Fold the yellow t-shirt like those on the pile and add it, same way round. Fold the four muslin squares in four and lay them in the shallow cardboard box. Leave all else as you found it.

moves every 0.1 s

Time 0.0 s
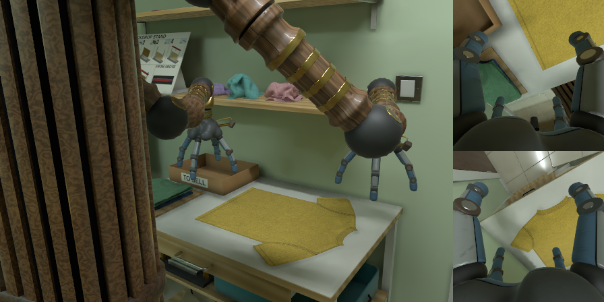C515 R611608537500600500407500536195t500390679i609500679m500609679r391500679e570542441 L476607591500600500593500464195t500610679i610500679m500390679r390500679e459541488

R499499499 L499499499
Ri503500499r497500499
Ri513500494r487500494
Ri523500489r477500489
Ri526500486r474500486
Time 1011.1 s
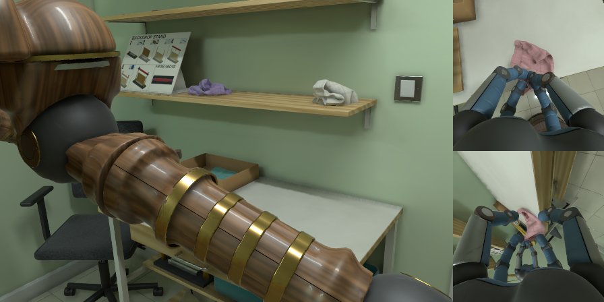C515 R505627478500554584401513492062t500459679i541500679m500541679r459500679e535561323 L467620526558568544581448474000t500504678i513500676m500486678r487501676e342566556

R491506502499498491500e496517505 L494516493503499497500
R490507501499498491500t500498500i502500500m500502500r498500500e497515506 L494517494503499496500
R490508501499500491500r499500500e495519506 L493517494501499495500
R489508502500502492500t500498500i502500500m500502500r498500500 L493517493499500494500
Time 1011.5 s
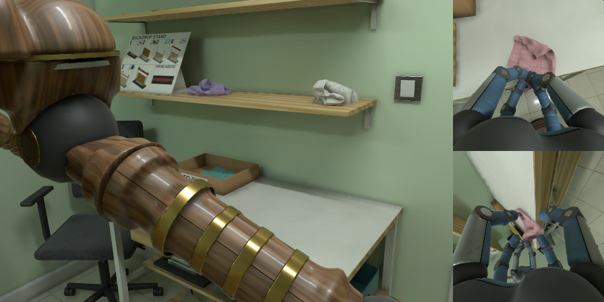C515 R501631478506555583404527490066t500457679i543500679m500543679r457500679e533569325 L464627524561563548579444473000t500504678i513500676m500486678r487501676e339573553

R488508502500502492500 L493516493498500493500
R488509501499503492500t500498500i502500500m500502500r498500500 L494516492498500492500
R488510501499503492500i502500500 L494516492498501492500
R488510502500503492500t500498500i503500500m500502500r498500500 L495517492498501493500e481517487
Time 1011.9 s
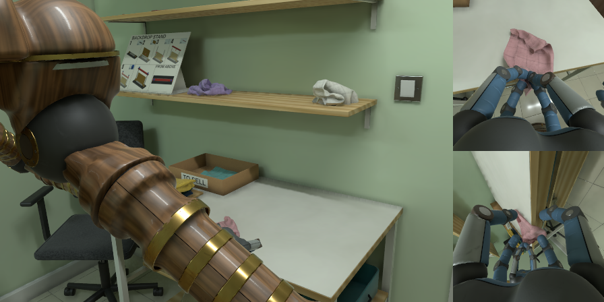C515 R497635479516554583408539493070t500455679i545500679m500545679r455500679e527581326 L463634520568557546572435474000t500504678i513500676m500486678r487501676e331580548

R488511503500503492500i502500500 L496517493499500493500e483517487
R489511503499502493500t500498500m500502500r498500500 L496516493499500494500e486514489
R491510503499501496500t500499500i501500500 L497515494499501496500
R492510503 L498513495
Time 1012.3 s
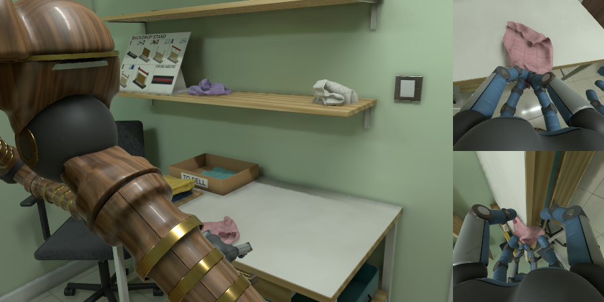C515 R493640480524552582412547495074t500453679i547500679m500547679r453500679e521591330 L461642517573552545566429475000t500504678i513500676m500486678r487501676e325586543

R495508502 L499510497
R496504501 L499507497
R498502500
hold
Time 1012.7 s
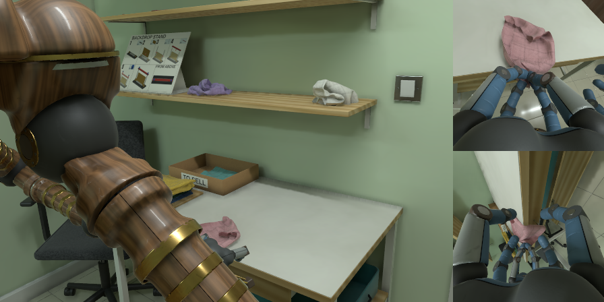C515 R491642481524552582412547496074t500453679i547500679m500547679r453500679e520594331 L461645516573552544565429475000t500504678i513500676m500486678r487501676e325588542

hold
hold
hold
hold
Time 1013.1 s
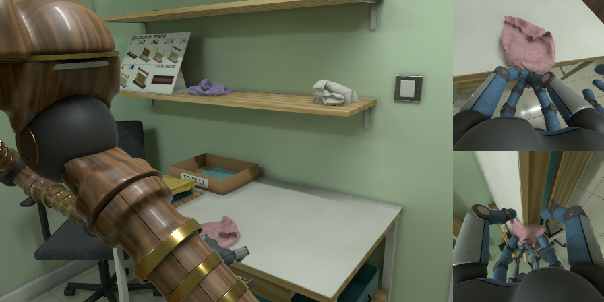C515 R491643481524552582412547495074t500453679i547500679m500547679r453500679e520593331 L461645516573552544566429475000t500504678i513500676m500486678r487501676e325588542

hold
hold
hold
hold
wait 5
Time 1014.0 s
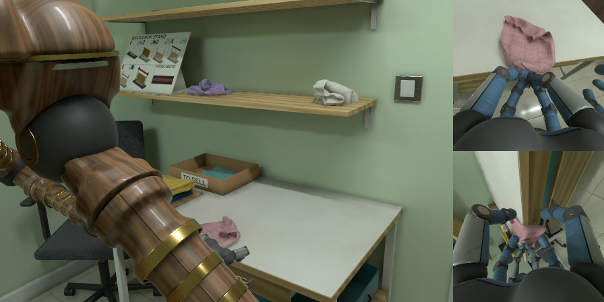C515 R491643481524552582412547495074t500453679i547500679m500547679r453500679e520593331 L461645516573552544566429475000t500504678i513500676m500486678r487501676e325588542

R500497498 L501492501499500502500
R502495497i499500500m500499500r501500500 L502484503498499503500
R505494495t500501500 L503476505498499505500e511485512
R506492495t500502500i498500500m500498500r502500500 L503470507497500507500e513480514
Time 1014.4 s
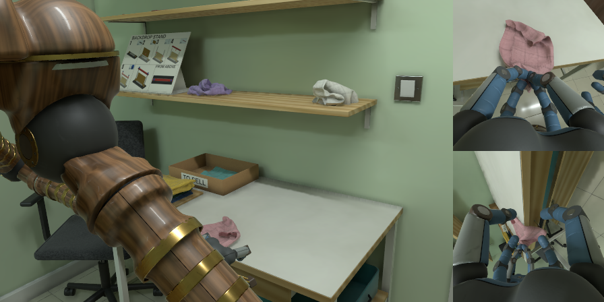C515 R493641480524552582412547495073t500453679i546500679m500546679r454500679e521591329 L462639518570556544569431477000t500504678i513500676m500486678r487501676e328584545

R505491495t500503500i495500499m500495499r505500499 L504468507497500508500
R505492495t500501500i499500500m500499500r501500500 L504469507496499507500
R504493496501500501500 L504470507494498505500
R502492497501500503500i501500500r499500500 L504471507493496503500e508486508
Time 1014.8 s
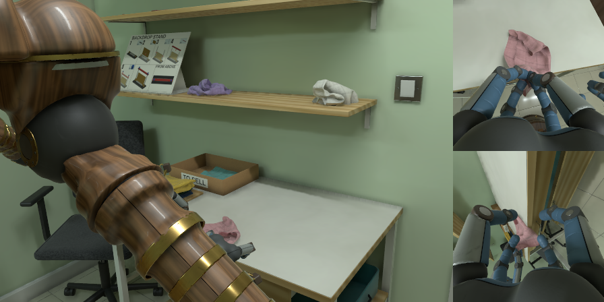C515 R495638478523552582412547496069t500455679i544500679m500544679r456500679e522588327 L464626521563566540576437483000t500504678i513500676m500486678r487501676e334573552

R502492498501500504500 L504472507491494501500e504493504
R503493499502500504500m500499500 L504474508489493499500e501496502
R504494500502500504500t500503499i495500499m500495499r505500499 L504475509489493498500e500497501
R504493501502500505500t500501500i499500500m500499500r501500500 L504475508489493498500e500498501
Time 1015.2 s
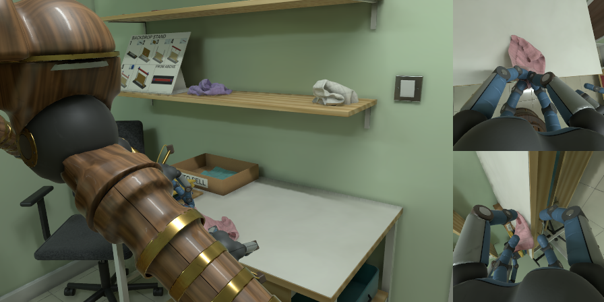C515 R497635478520552583409541497068t500456678i544500678m500543679r456500679e523584325 L466614525560572535577436501000t500504678i513500676m500486678r487501676e335571553

R504493501502499505500t500503499i496500499m500496499r504500499 L504475508489493498500
R504494501502499505500t500500501i501500501m500501501r499500501 L504476508489492498500
R503494502502500505500t500502499i497500499m500496499r503500499 L504477508489492498500
R503494502502500505500t500500501i501500501m500502501r499500501 L504478507489493498500
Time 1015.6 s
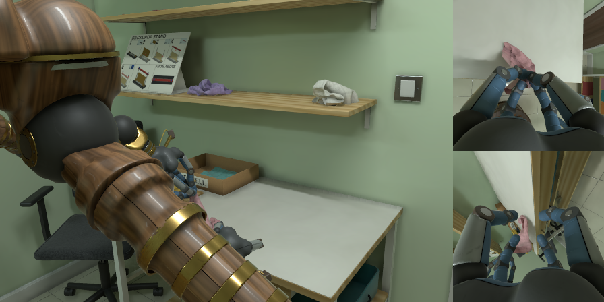C515 R498632479515551585406533497064t500458678i542500678m500541679r458500678e525581323 L468604528558576529573436521000t500504678i513500676m500486678r487501676e336569554

R503494502502499504500 L504478507488493498500
R502494502502499504500t500499501m500501501 L504478507488493499500
R501494502502501506500t500501500 L504479506489492498500
R501493501502502508500 L503480506490491498500
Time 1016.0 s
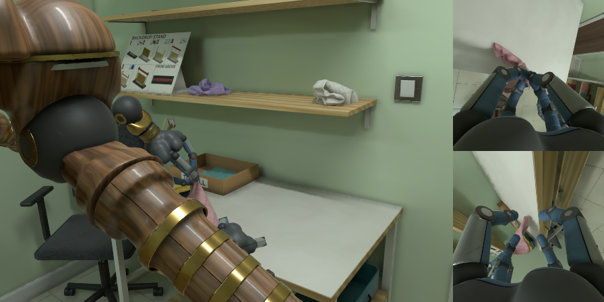C515 R500630480511550586403526498065t500458679i542500679m500542679r458500679e526578322 L470594531558579521568439541000t500504678i513500676m500486678r487501676e338568555

R501493502502501508500 L503481506491491498500e508504499
R501493502502501508500i499500500r501500500 L504481505491491498500
R501494502501502509500 L503481505490491498500
R501494503501502509500 L503481506490491497500
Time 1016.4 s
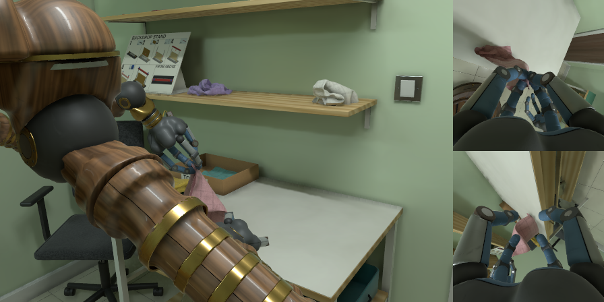C515 R500627481507549587401512501063t500458679i542500679m500542679r458500679e527576322 L472586533557580517559445559000t500504678i513500676m500486678r487501676e341569555

R500493503502502508500 L503482506491491497500
R500493503502502508500t500501500i499500500m500499500r501500500 L503482505491491498500
R500493503502502509500 L503482504490491498500
R500494502502502509500 L503482505490490497500
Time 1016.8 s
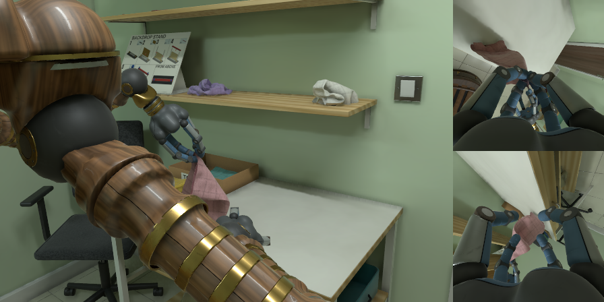C515 R501624483503548588400498504062t500459679i541500679m500541679r459500679e527576322 L474578536558580513548453574000t500504678i513500676m500486678r487501676e345569555

R499494502502502508500 L503483505490490497500
R499494503502502508500i499500500r501500500e499502501 L502484504490491498500
R499494503502502509500e500502501 L502484505491491498500
R500494503501502509500e501501501 L502485505491491498500
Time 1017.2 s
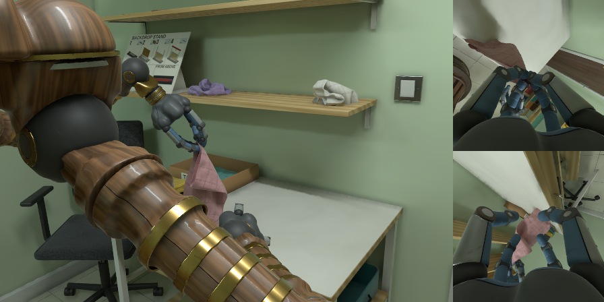C515 R501622484500546589401485507061t500459679i540500679m500541679r460500679e527576321 L475571538559580510534464587000t500504678i513500676m500486678r487501676e348568555

R500494503501502508500e501501501 L502485504490491497500
R499494502502502508500i499500500m500498500r501500500 L502485504490491497500
R498495502502502508500t500501500 L502486504491491498500
R499495502501502508500t500502500i499500500r501500500 L502486503491491499500
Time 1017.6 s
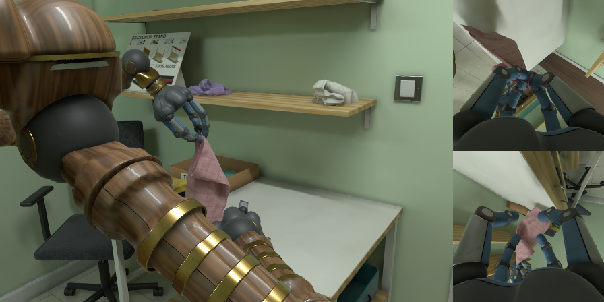C515 R501620485497544590405472510060t500460679i539500679m500539679r460500679e526577321 L477565540561579506521477595000t500504678i513500676m500486678r487501676e350568555

R499496503500502508500t500503499i495500498m500495498r505500498 L502486503490490499500
R499496503500502508500t500502500i498500500m500499500r502500500 L501486504490490499500
R498495503500502508500t500502499i496500499m500496499r504500499 L501487503491491499500
R497495502500502508500t500501501i500500501m500500501r500500501 L501487503491491499500
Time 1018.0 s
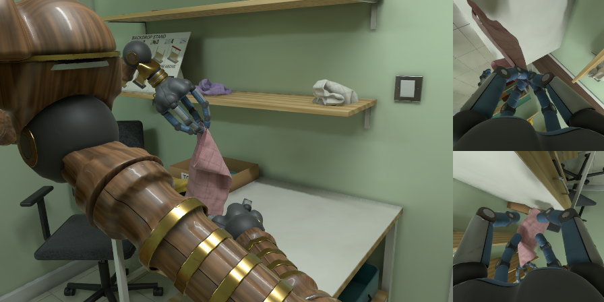C515 R500618487494543590409460513054t500462678i536500678m500537679r464500678e527577322 L478559542562579503506491599000t500504678i513500676m501486678r487501676e354567556

R497496503501502508500t500502499i497500499m500496499r503500499 L501487503490490499500
R498496503501502507500t500501501i500500501m500500501r500500501 L501488503490490499500
R498496503500502507500m500501500 L502488503490491499500
R497496503500502508500m500501501 L501488503491491499500
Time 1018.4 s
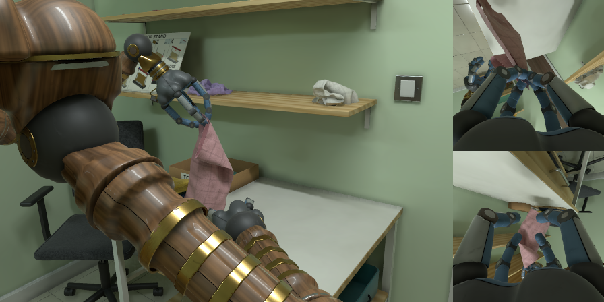C515 R500616488492542590415449516052t500464679i536500679m500535679r464500679e527578323 L479554543562578500491507599000t500504678i513500676m501486678r487501676e357566556

R497497503500502508500t500501500 L501489503491490499500
R497497503500501507500i499500500m500499500r501500500 L501490502491490499500
R497497503500501507500 L500490502491492499500
R497497502500502506500 L500492502492493499500
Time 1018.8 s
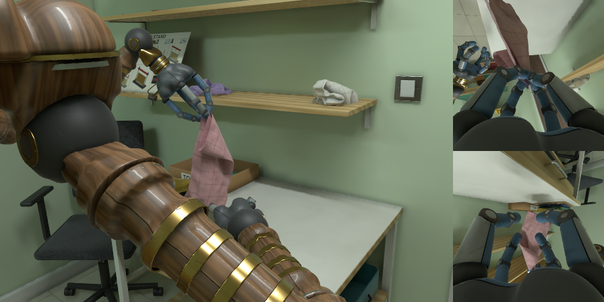C515 R499615490489541590423439518051t500464679i535500679m500535679r465500679e527578324 L480549544564577498477521595000t500504678i513500676m501486678r487501676e359565556

R497498502501502504500 L500494501494494499500
R498498501501501503500 L499496500497496500500
L498497500499498500500
hold
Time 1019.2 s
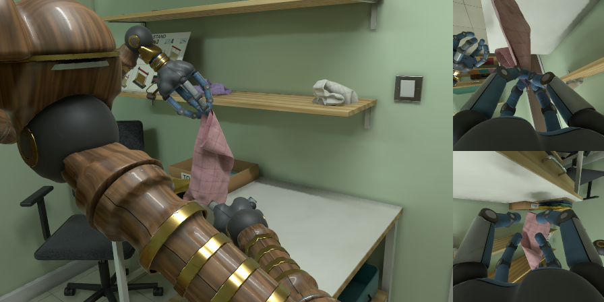C515 R498615490488540591426435519051t500465679i535500679m500535679r465500679e526580324 L480548545564577498471527592000t500504678i513500676m501486678r487501676e360565556

hold
L499500500
hold
hold
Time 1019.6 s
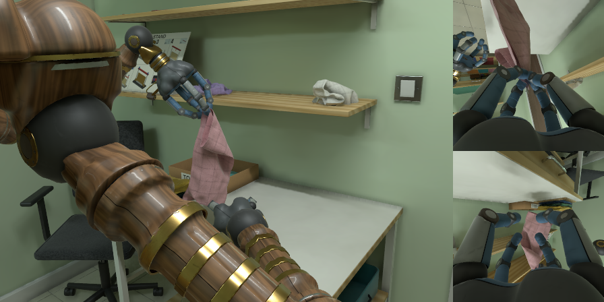C515 R498615490488540591426435519051t500465679i535500679m500535679r465500679e526580324 L481548545564577498471527592000t500504678i513500676m501486678r487501676e360565556

hold
hold
hold
hold
hold
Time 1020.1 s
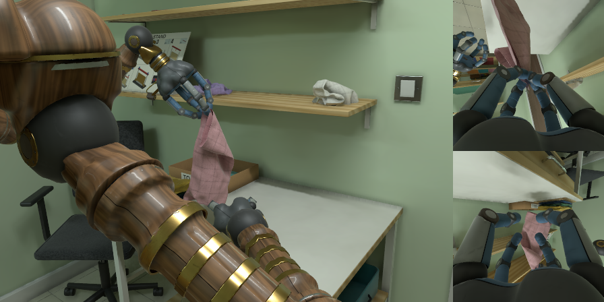C515 R498615490488540591426435519051t500465679i535500679m500535679r465500679e526580324 L481548545564577498471527592000t500504678i513500676m501486678r487501676e360565556

hold
hold
hold
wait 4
R498495502500500499500 L498500499498498500500
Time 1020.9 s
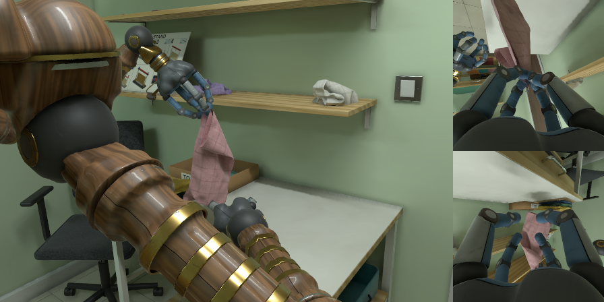C515 R498615490488540591426435519051t500465679i535500679m500535679r465500679e526580324 L481548545564577498471527592000t500504678i513500676m501486678r487501676e360565556

R497490506501500498500 L498500500496496500500
R497486509502500496500 L499500500494494500500e499501500
R497483511502500495500 L499501501492492500500
R497481512503500495500 L499501501492490501500
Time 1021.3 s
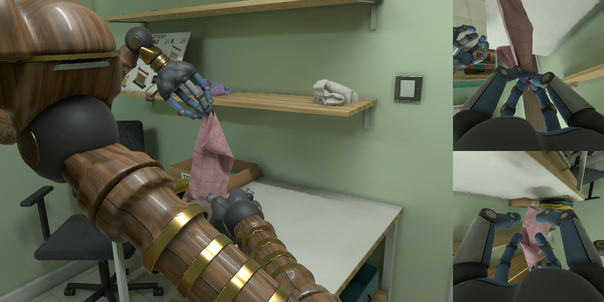C515 R498609494490539592423439517051t500465679i535500679m500535679r465500679e527582328 L481548545564576497463535586000t500504678i513500676m501486678r488501676e360565556

R496481512503500495500 L499501500492490501500
R497480512503501495500 L500500500492491500500
R496480512503501495500 L500500500492491500500
R497481512503500495500 L499501500493491500500
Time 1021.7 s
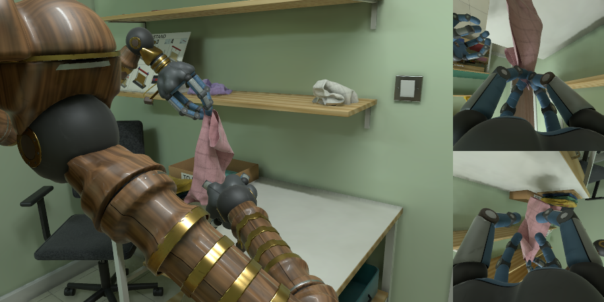C515 R497601500493535593418444515051t500465679i535500679m500535679r465500679e528586334 L481549545564577497450545575000t500504678i513500676m501486678r488501676e361567555

R497481512503500495500 L499501500493491501500
R496480512503500495500 L499501500492491501500
R497480512503501495500 L499501500492491500500
R497481512503501494500 L499500501492490500500
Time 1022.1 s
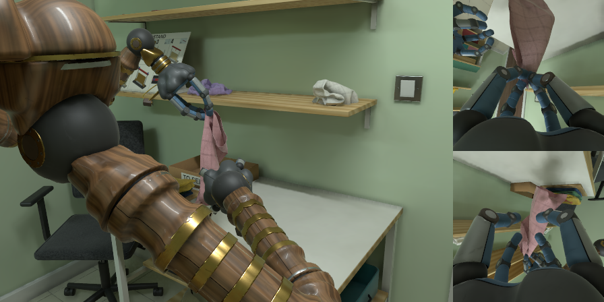C515 R496592505496532595414450513051t500465679i535500679m500535679r465500679e530588341 L481550546564577497440552561000t500504678i513500676m501486678r488501676e363569554

R496481512503500494500e501509518 L499500500492490500500
R497481511503500495500e501508518 L500501500492491500500
R497481511503501495500e504505519 L500501500492491501500
R497481512504501495500 L499501500492491501500
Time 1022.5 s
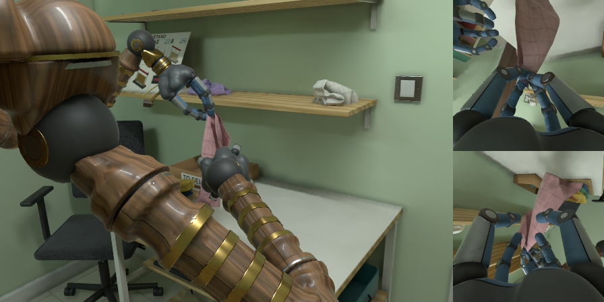C515 R495584511499528596411457512051t500465679i535500679m500535679r465500679e531591349 L482550546564577497432559544000t500504678i513500676m501486678r488501676e364571553

R496481512504500495500 L499501500493491500500
R496481512503500495500 L499501500493491500500
R497481512503500495500 L500500500492491501500
R497482510503500495500 L500500500493492501500
